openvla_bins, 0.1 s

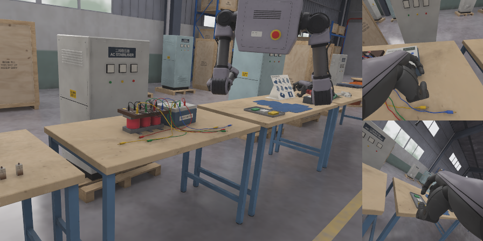R 764 -181 1923, -28 61 74, -19 -79 58, 10, tips 15 29 108, 22 64 110, 5 43 75, -11 40 66, -27 38 59. L 236 -202 1985, 26 77 59, 88 7 -48, 10, tips 15 -29 108, 22 -64 109, 5 -44 75, -11 -40 66, -27 -37 59. Base. Camera 552, 7 -96 -26

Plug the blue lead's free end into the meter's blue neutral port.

128 128 128 128 128 128 26 128 128 128 128 128 128 128 128 128 128 128 128 128 128 128 128 128 128 128 128 128 27 128 128 128 128 128 128 128 128 128 128 128 128 128 128 128 136 114 127
